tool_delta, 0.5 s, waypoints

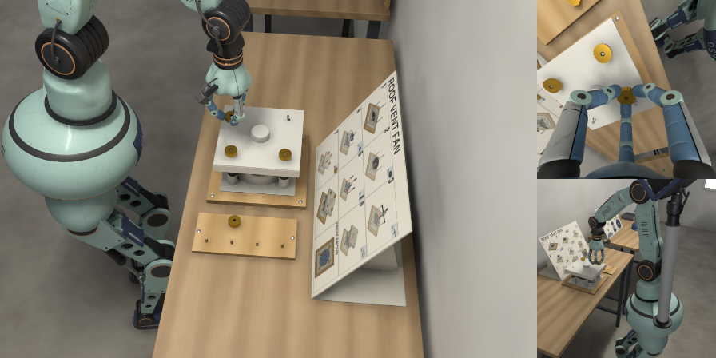R -72 899 936, -1 100 0, -45 0 89, 21, tips 0 -17 146, 15 10 146, -18 9 146. Base. Camera 1071, 1 77 64, 100 -1 0

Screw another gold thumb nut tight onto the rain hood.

R466546496500500430486t500514493i483490490m519490490 B500500500
